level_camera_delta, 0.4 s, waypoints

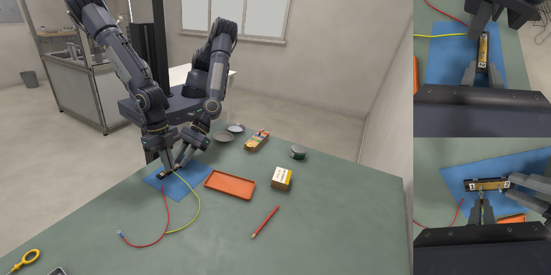R -114 443 556, 22 96 -19, 66 0 75, 5. L -86 470 616, -50 67 -54, -73 0 68, 24. Camera 489, 1 51 86, 100 -2 0

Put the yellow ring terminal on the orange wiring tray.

R576391445500480497495 L500500500500500500476
